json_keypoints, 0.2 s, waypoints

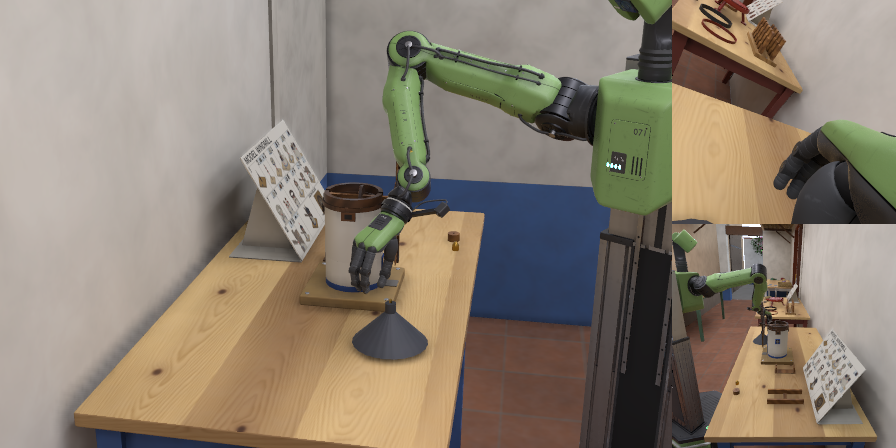R 464 -341 943, 16 -4 -99, 99 0 16, 39, tips 15 20 124, 23 74 125, 7 73 125, -10 40 66. Base. Camera 1681 715 1643, -68 -65 -34, -69 73 0
{"arm": {"points": [444.6, -336.8, 1061.8, 434.5, -341.4, 938.8, 492.5, -341.2, 948.0], "thumb": [15.2, 19.8, 124.3], "index": [23.5, 73.7, 125.3], "middle": [6.5, 73.4, 125.2], "ring": [-9.9, 40.1, 66.0]}, "base": [0.0, 0.0, 0.000]}

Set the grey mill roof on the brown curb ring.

{"arm": {"points": [395.1, -310.0, 1049.8, 382.4, -316.0, 927.1, 439.9, -324.3, 935.6], "thumb": [15.4, 19.7, 123.8], "index": [23.5, 73.7, 125.2], "middle": [6.5, 74.0, 125.4], "ring": [-10.2, 40.1, 66.3]}, "base": [0.0, 0.0, 0.001]}
